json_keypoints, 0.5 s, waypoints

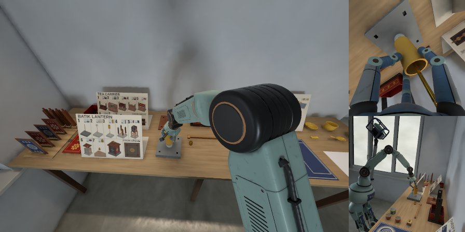R 540 266 968, 33 17 -93, 84 40 37, 48, tips 0 -21 147, 34 16 154, -33 17 153. Base. Head 3 41. Camera 55 214 1551, 75 4 -66, 5 -100 0
{"arm": {"points": [500.5, 245.2, 1079.4, 511.3, 252.5, 955.4, 568.0, 279.9, 980.4], "thumb": [0.0, -21.0, 146.5], "index": [33.7, 16.4, 153.9], "middle": [-33.1, 17.1, 153.3]}, "base": [0.0, 0.0, 0.000], "head": [0.051, 0.720]}

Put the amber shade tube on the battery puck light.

{"arm": {"points": [501.2, 244.6, 1067.5, 518.3, 255.7, 946.3, 562.9, 276.6, 966.2], "thumb": [0.0, -20.8, 146.5], "index": [23.5, 14.8, 152.7], "middle": [-22.6, 14.8, 152.2]}, "base": [-0.1, 0.0, 0.000]}
